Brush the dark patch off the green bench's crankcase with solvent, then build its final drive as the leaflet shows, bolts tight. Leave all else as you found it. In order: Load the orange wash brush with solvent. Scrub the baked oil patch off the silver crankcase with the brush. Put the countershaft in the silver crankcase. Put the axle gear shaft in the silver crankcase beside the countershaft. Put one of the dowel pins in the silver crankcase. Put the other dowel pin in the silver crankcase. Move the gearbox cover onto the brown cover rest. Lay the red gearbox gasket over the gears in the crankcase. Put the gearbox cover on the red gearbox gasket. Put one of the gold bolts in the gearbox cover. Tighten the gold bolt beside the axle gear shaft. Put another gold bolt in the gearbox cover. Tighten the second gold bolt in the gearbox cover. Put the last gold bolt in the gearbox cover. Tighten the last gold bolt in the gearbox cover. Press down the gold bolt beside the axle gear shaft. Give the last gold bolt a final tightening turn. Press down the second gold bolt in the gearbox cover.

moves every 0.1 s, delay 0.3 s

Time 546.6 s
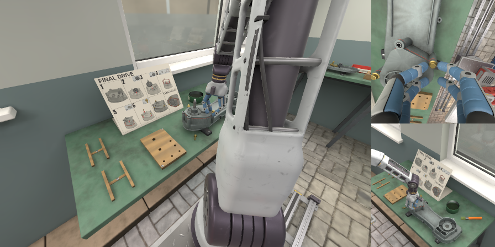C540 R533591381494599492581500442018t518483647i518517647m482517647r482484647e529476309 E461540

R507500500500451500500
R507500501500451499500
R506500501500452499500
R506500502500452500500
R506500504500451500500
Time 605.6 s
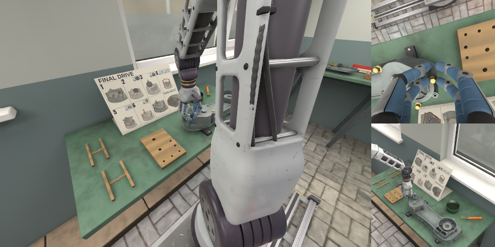C540 R505591371507600496409505460005t518490647i518511647m482513647r482486647e518473300 E461540

R493500502502556504500t500504498i500493497m500486494r500513494
R494500504502556504500t500497501i500504502m500497499r500503499
R495500505502556503500
R495500506501556503500t500497501i500504501
R497500507502556504500t500497501i500504501m500498499r500502500
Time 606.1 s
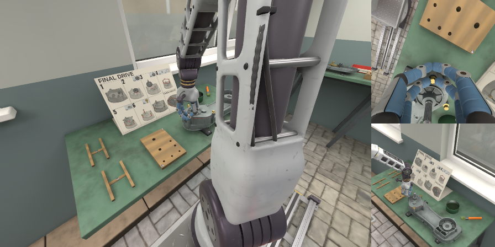C540 R501591371499600497412500547000t518493644i518505643m482511646r482487646e519473300 E461540

R498500506502553503500t500495501i500507501m500502499r500499500
R499500504501533502500t500494501i500508501m500504500r500497500
R500499502501512501500t500495501i500506501m500504500r500496500
R500499500
R500500499500496500500
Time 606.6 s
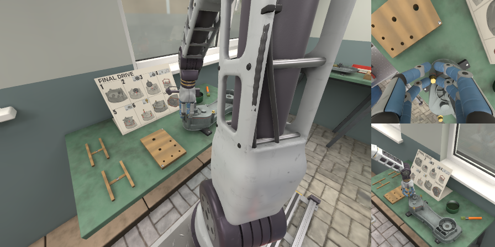C540 R499591375493600505501495600009t518487646i518512646m482514646r482486646e519472298 E461540

R501500497499476498500
R501499494498456497500
R502500493498446497500
R504501493498444497500
R505501494498444497500
